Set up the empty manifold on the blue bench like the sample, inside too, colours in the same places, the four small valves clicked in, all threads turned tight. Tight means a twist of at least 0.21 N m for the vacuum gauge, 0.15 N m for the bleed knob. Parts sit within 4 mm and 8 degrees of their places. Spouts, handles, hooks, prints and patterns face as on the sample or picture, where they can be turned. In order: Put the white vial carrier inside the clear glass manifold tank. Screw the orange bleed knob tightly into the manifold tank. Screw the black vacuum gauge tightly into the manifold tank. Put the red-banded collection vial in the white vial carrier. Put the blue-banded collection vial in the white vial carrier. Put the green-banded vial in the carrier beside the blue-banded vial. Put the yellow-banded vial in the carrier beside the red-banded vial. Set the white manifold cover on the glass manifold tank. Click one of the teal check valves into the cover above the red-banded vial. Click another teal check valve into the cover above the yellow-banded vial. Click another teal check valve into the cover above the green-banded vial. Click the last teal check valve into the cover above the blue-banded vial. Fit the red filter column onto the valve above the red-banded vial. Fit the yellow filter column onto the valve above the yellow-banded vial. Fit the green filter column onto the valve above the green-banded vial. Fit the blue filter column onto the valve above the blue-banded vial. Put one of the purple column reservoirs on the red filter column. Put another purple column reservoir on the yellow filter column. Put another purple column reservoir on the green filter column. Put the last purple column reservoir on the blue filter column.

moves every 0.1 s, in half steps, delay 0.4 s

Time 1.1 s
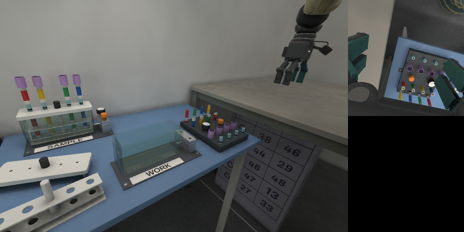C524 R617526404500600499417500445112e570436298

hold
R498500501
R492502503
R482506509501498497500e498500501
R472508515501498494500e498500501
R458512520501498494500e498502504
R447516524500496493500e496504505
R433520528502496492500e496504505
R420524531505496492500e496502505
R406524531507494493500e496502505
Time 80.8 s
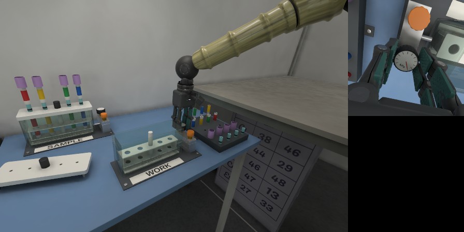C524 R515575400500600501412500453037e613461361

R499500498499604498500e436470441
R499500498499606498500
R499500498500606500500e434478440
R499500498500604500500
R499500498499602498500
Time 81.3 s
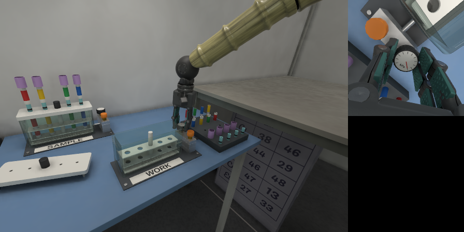C524 R515575400500600500412500548037e599450347

R499500498499604498500e424492439
R497502499499606498500
R497502499499592498500e432502448
R497502499499574498500
R498502501500556500500
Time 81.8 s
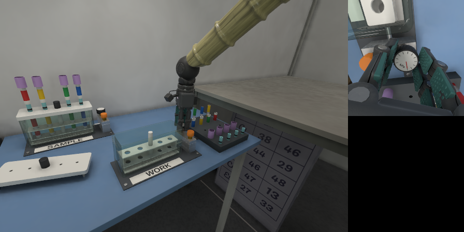C524 R515575399499600500492500600037e582445331

R500502500500542500500e472506478
R498502501500526500500
hold
hold
R500502500500502500510
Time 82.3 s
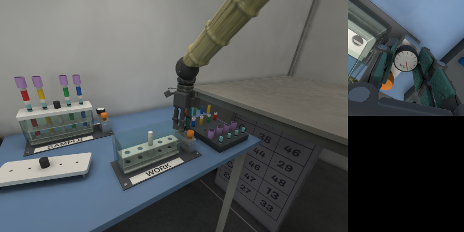C524 R515575399500600500559500580037e565445318

R499502498500502500508
R499500498
hold
R500496500
R500482500
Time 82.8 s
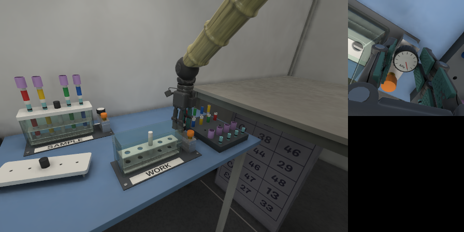C524 R515575400500600500566500575047e563446316

R500466500
R499452498e515486483
R499448498e517484482
R500448500e514484481
R501452502e512488485
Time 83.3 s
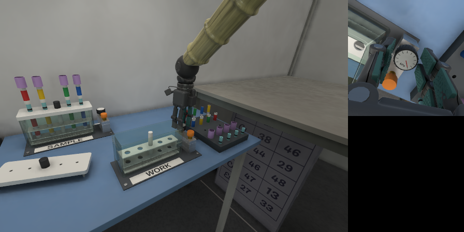C524 R515573400500600500566500575045e564445315

R502458511e512492493
R504468521500490500500e516496511
R506480532500450500500e542498544
R508488542502410499500e570502574
R513494551502392499500e581510591
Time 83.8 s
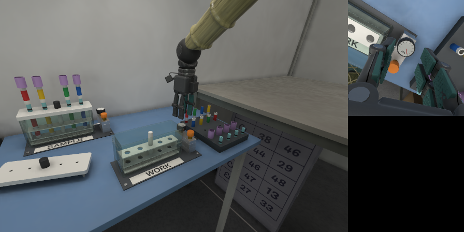C524 R515559400500600500566500575045e567441310

R514498555500390500500e582520595
R510504557500390500500e578530597
R511508559500390500500e573538596
R512512561500392500500e568544592
R512514561501392502500e563550588
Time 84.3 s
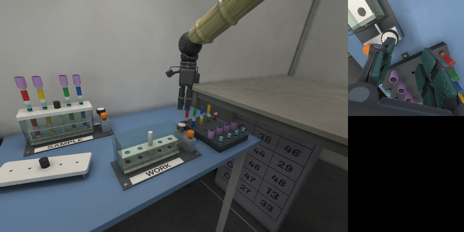C524 R517555410500600500505500600045e581441324

R511516559503390501500e560556583
R512516556502390499500e554560577
R510518550500390500500e548560572
R509522544500392500500e542558563
R508524535503392501500e538556556
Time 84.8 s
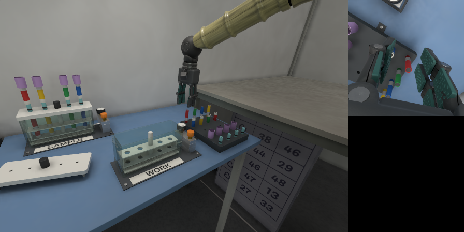C524 R520558427500600500417500556045e600452349

R505526527503400501500e532552546
R502528515500440500500
R500530504500480500500
R499532498
R500530500
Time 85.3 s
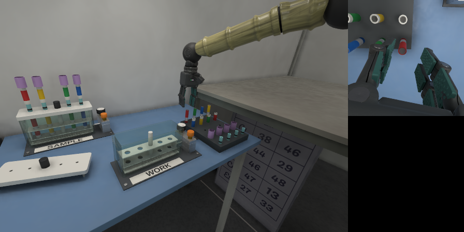C524 R523564439500600500409500458045e613468368

R500526500
R500518500
R499508498
hold
hold
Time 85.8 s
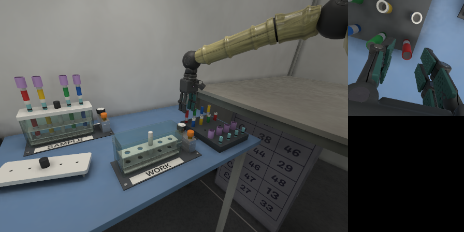C524 R523571441500600500418500443045e614474373

R500500500500500500464
hold
hold
hold
hold
R499492498
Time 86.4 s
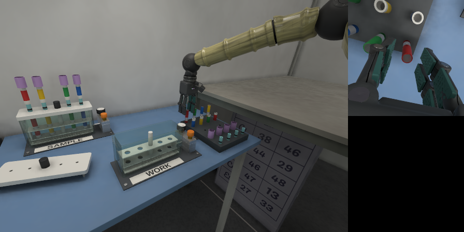C524 R523574441500600500418500443041e614475373

R499480498
R499460498
R499442498e510486489
R491432486e506480484
R477432467e497470476
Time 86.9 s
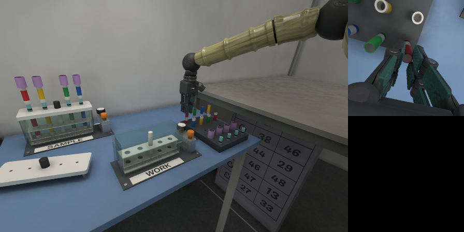C524 R523573441500600500418500443015e614475373

R462438444e485464469
R448442426e480462465
R443450418e475464464
R441454414e472464463
R439460411e470468464
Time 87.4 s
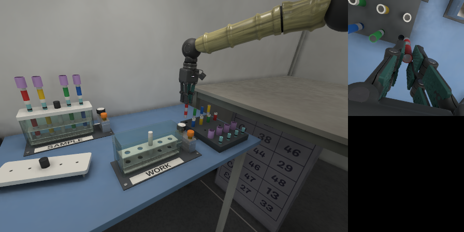C524 R520557436500600500418500443015e615469369

R439464411
R438468409
R436470410
R437474408e462478467
R437474408
